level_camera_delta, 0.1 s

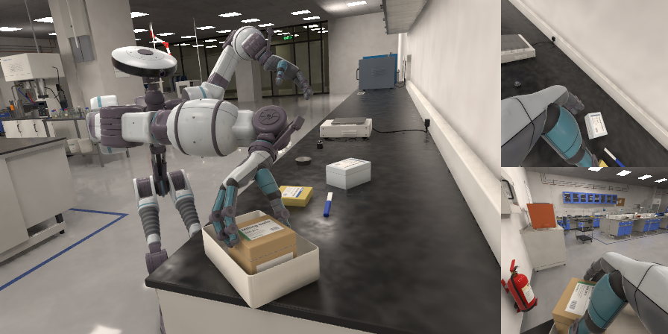R -11 292 575, 19 83 -53, -87 -10 -48, 93, tips 21 1 154, 29 115 155, 6 114 155. L 159 69 1270, 11 61 -78, -82 -39 -42, 119, tips 21 13 152, 30 -130 154, 6 -130 154. Camera 1260, -3 28 96, 100 9 0

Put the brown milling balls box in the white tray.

R500520498500500499485t502526500i500482501m500491500 L500500500
